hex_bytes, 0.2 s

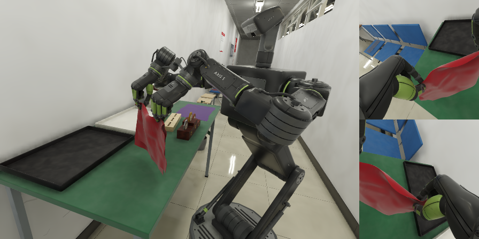R -141 215 750, -3 100 3, -85 -1 -53, 0, tips 16 40 122, 17 55 124, 7 45 63, -10 43 56, -22 42 51. L -53 215 609, -11 98 18, 85 0 53, 0, tips 16 -39 123, 16 -54 125, 7 -44 67, -10 -42 59, -22 -41 53. Base. Camera 1235, 2 33 94, 100 -6 0

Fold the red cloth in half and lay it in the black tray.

7F97FD800800800800FFF800800800800800800800800800800800800800800800807803800800800800FFF8008008008008008008008008008008008008008008009BD995691
